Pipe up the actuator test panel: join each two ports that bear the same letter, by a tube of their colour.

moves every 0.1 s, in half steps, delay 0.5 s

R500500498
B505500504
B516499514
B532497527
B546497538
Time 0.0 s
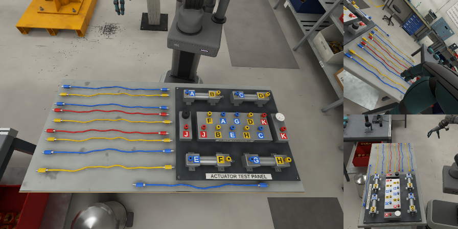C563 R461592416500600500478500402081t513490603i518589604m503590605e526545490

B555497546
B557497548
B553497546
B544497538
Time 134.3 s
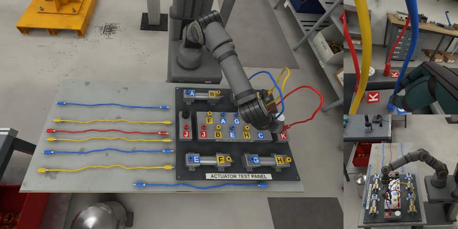C563 R602637312528587541582500443007t513525604i513553605m505536559e537586378

R473458479502504498500
R441448474504512498500
R409452475506520496500
R377468484508528494500
R360486493510532494500
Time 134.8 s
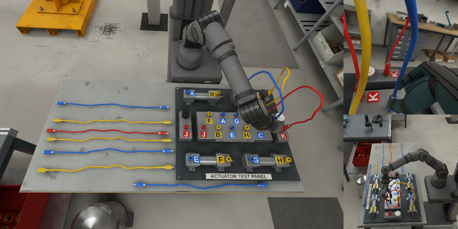C563 R602637312528587541582500443012t513522604i512557605m505536563e537586377

R350502501510534494500
R348512508510534492500
R348518514510534490500
R351522517510534490500
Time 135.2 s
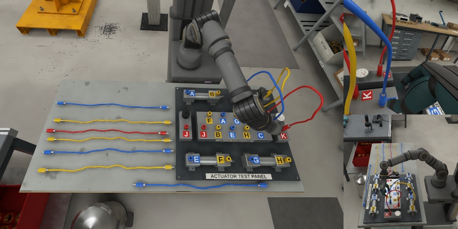C563 R591628308533585541577500436012t513522604i512557605m505536563e532584380

R351524521508532490500
R353528525508532490500
R353530527506532488500
R355534529505532486500
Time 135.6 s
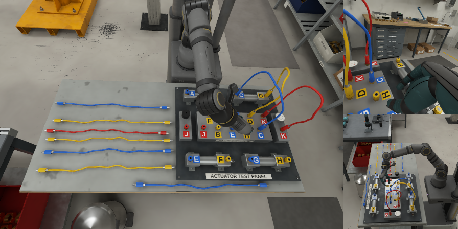C563 R566629308545581537562501422012t513522604i512557605m505536563e523579387

R357538531505532486500
R359540533505532486500
R363546533503532486500
R371550533501532486500
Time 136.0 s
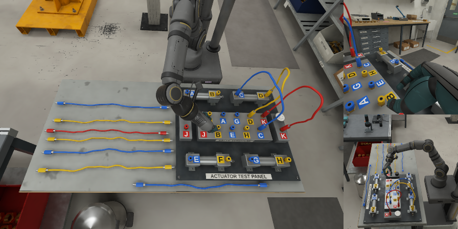C563 R540633311558576530545501411012t513522604i512557605m505536563e515577393

R389554530502530488500
R411554527502528488500
R453552520502522492500
R486546513500516494500
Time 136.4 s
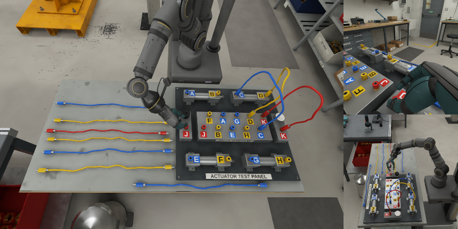C563 R515639317569569520527501404012t513522604i512557605m505536563e507579396

R506530506
hold
hold
R502500500502500500500
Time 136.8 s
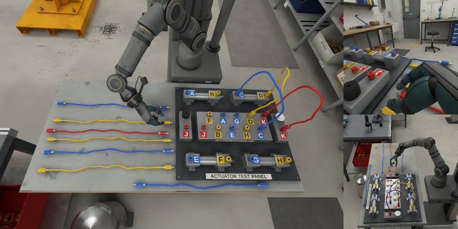C563 R496649321577563507509500400012t513522604i512557605m505536563e499584397

hold
hold
R510508500500502500500
R520518499
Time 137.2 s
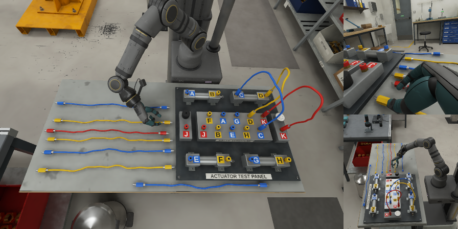C563 R496653322579562502504500400012t513522604i512557605m505536563e499584397

R534530501500504500500
R540536501500504500500
R536530501
R526520499
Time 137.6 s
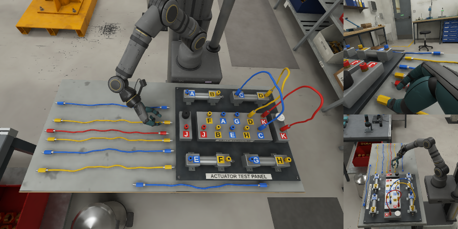C563 R497654322579562503503500400012t513522604i512557605m505536563e499584397

R512510500
hold
hold
Rt500503500i501498500
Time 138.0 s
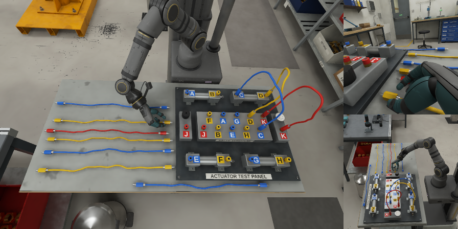C563 R503659323579561501501500400012t513522604i512557605m505536563e500583397

Rt500505500i501496500
hold
Rt500504500i500496500
Rt500504500i500496500
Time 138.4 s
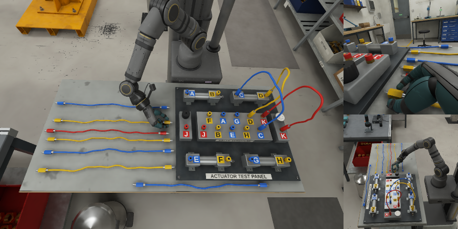C563 R504661323579562501501500400012t513522604i512557605m505536563e500583397

Rt500504500i500496500
Rt500504499i500497499
Rt501514495i502487495m500500498
Rt502523489i504478489m500500497
Rt503526488i505475488
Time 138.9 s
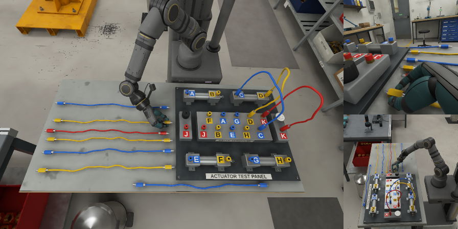C563 R504661323579562501501500400005t513527605i513552605m505536563e500583397

R502498500i505475488m500500497
R502492500m500500497
R500480500t503525488
R500454498m500500497
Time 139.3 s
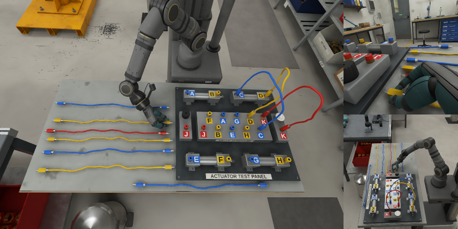C563 R504661323579562501501500400002t513529604i513550605m505536562e500583397

R500432498
R500426500
R500436500i505475487m500500498
R500460500
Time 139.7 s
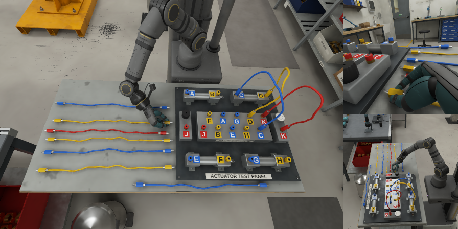C563 R505660323579562501501500400001t513530604i513550605m506536558e500583397

hold
Rm500501498
hold
hold
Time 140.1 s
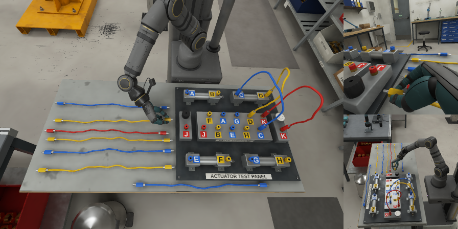C563 R505649323579562501501500400001t513530604i513550605m506536556e505578400

hold
hold
hold
R500502498
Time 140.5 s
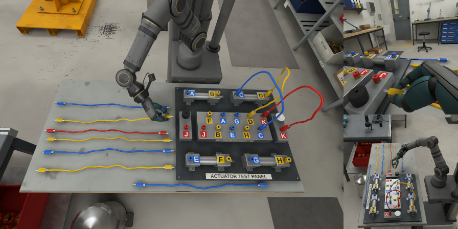C563 R505646323579562501501500400001t513530604i513550605m506537553e506577401

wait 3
R506484500498494506500
R514470501499484516500
R526460503499474528500
R538460505497466540500
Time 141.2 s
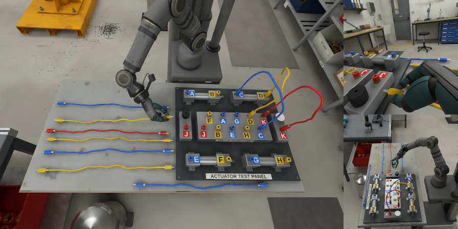C563 R505646322579562501501500400001t513530604i513550605m506537553e505578401

R548460504494462546500
R556460506492458552500
R560462508488456552500
R562462508484456551500
R562466508478454549500
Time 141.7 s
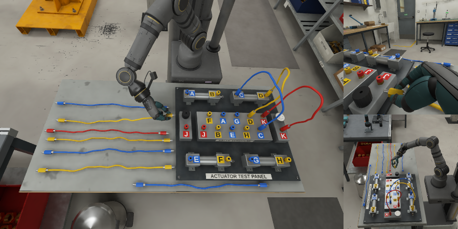C563 R507642323571570508511500401001t513530604i513550605m506537553e510575402

R564466508474452545500
R562470508469452541500
R562472508467452537500
R560476506465450533500
